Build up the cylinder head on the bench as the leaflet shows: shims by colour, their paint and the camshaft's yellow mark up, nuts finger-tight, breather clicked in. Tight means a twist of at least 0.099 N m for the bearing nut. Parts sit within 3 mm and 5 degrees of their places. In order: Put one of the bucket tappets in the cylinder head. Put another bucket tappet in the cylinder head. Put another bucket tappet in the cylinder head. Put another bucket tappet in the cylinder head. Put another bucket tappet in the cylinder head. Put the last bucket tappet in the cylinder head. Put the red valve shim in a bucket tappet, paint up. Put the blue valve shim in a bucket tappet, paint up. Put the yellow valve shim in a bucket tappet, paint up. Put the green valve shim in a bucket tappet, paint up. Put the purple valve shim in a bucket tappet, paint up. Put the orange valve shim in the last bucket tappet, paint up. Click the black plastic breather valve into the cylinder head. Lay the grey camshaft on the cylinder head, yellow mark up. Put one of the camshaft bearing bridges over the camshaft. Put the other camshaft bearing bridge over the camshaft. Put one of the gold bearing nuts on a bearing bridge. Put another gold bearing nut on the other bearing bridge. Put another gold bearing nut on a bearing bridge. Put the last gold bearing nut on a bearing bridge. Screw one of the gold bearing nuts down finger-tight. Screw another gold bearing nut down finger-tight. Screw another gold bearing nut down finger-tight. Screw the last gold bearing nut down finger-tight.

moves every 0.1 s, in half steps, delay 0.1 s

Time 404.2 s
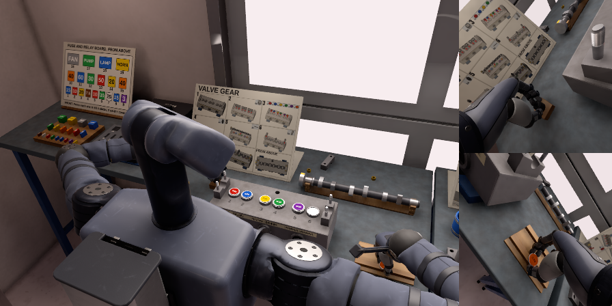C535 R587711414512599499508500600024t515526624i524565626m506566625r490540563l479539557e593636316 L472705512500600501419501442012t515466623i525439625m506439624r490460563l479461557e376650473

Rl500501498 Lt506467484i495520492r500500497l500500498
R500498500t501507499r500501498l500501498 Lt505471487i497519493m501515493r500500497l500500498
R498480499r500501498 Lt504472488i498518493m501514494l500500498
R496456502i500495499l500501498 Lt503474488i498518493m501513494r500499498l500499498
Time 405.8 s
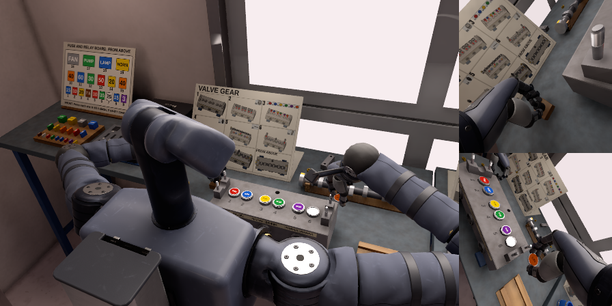C535 R557666437513599502487500599024t515527624i525565626m506566625r490543556l478541551e602634346 L472705512500600501419501442013t515467623i525439625m505439625r490457556l478458551e376650473

R440538545500488500500e499504577
R458568531502490501500
R478572516502494501500
R492560504502496501500 Lt503476490i498516494m500512494
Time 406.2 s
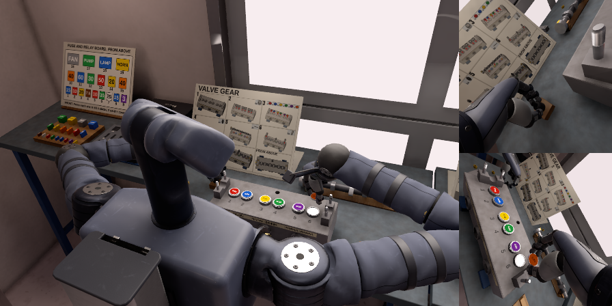C535 R545676446512599502480500598024t515527624i525565626m506566625r490543556l478541551e602635364 L472705512500600501418501442013t515467623i523438625m505440624r490457556l478458551e376650473

R499534502
R500512500
Rt502508498
hold
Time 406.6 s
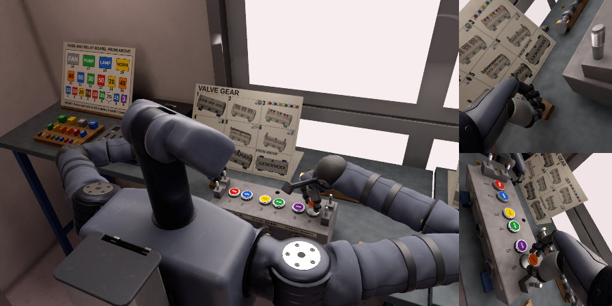C535 R544682446512599503478500598024t515527624i525565626m506566625r490543556l478541551e602639364 L472705512500600501419501442013t515467623i525439625m505440624r490457556l478458551e376650473

hold
hold
R501506498
R501514498 Lt503477491m500511495
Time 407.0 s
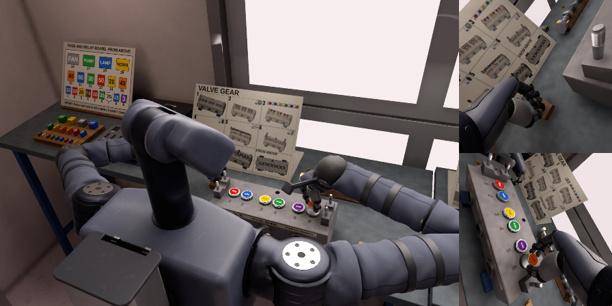C535 R544682446512599503478500598024t516527624i525565626m506566625r490543556l478541551e602639364 L472705512500600501419501442012t515467623i525439625m505440624r490457556l478458551e376650473

R500516500
R500512500
R500508500
R498506499t501506499i499496499
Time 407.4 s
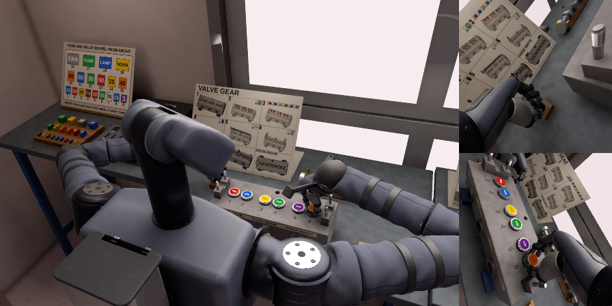C535 R545685446512599503478500598024t516527624i525565626m506566625r490543556l478541551e602640364 L472705512500600501419501442013t515467623i525439625m505440624r490457556l478458551e376650473

Rt500502500i500499500m500499500
R500502500t500499500i500501500m500501500 Lt504478492
R500502500498500499500t500498500i500502500m500503500
Rt500497500i500504500m500504500
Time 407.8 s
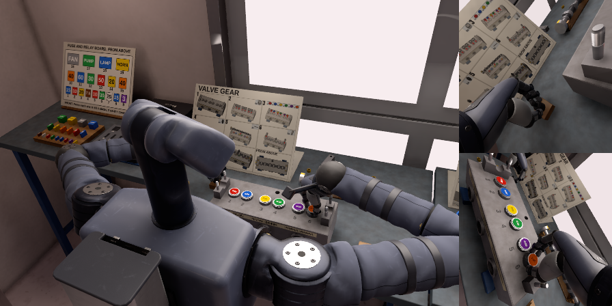C535 R544686446512599503478500598026t516525625i525566626m506566625r490543556l478541551e602640364 L472705512500600501419501442013t515467623i525439625m505440624r490457556l478458551e376650473

Rt500497500i500504500m500505501
Rt500498500i500504500m500503500
Ri500504500r500499502l500500501 Lt503478492i496514495m500510496
Ri499502500
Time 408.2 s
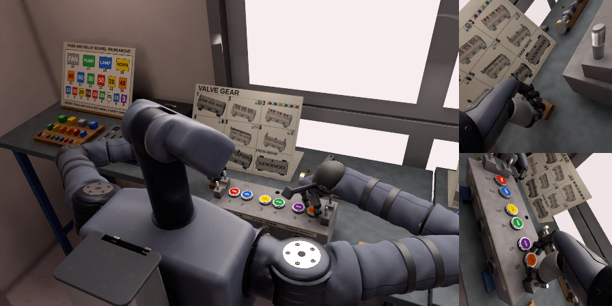C535 R545686446512599502479500598034t516522624i525571626m506571625r490543556l478541551e602640364 L472705512500600501419501442013t515467624i525439625m505440624r490457556l478458551e376650473

R500496500t500501500i499500500m500499500r500498506l501498505 L500494500
R502474501i499498499r500499504l501499503 L500474500t502479492m501509495
R506450502500502500500l501499505 L502448497
R524434508499510502500r500500502l500499504 L517430485
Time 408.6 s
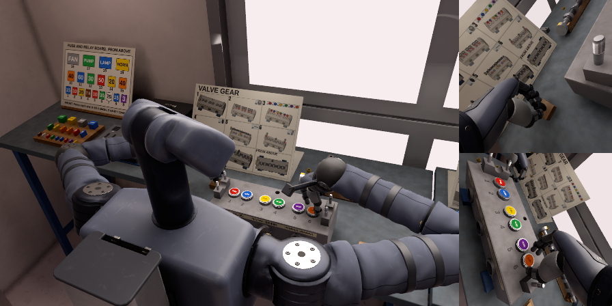C535 R545682446512599502479500598033t516523624i523571625m506571625r490541562l478540555e602639364 L472701512500600501418501442013t515468624i524439625m506440624r490457556l478458551e376649473

R547430518496518505500t499500500e500466497 L533422470e521474516
R569448528495522506500r500500502 L553430455e537474524
R587472534496524505500r500500502l501500501 L566442447e549482528
R593496537495524504500r500500502 L572454442e562486530
